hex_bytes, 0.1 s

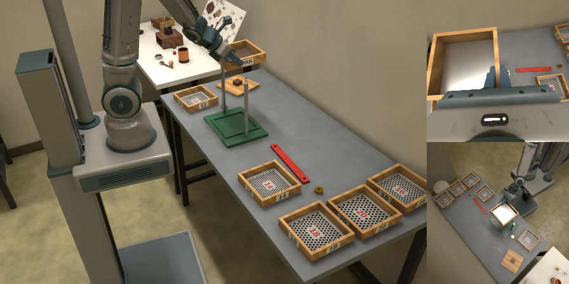R 63 606 1321, 66 70 27, 39 -1 -92, 10. Base. Camera 950, -3 59 81, 100 5 0

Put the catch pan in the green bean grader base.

6FE808897800800800FFF800800800
